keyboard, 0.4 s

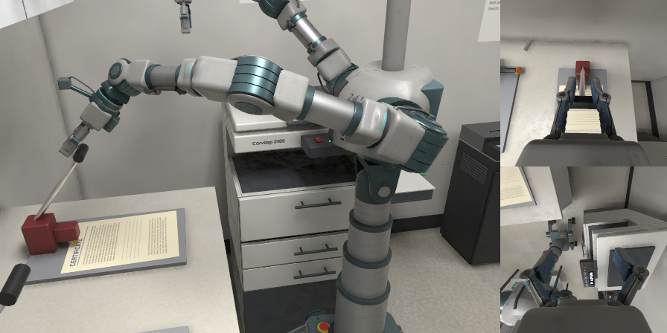R -201 188 1335, 0 100 0, -9 0 100, 96. L -433 375 886, -71 69 -11, -15 1 99, 26. Base. Camera 662, -1 45 90, 100 3 0

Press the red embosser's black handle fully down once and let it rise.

L> d29 f36 w3 j4
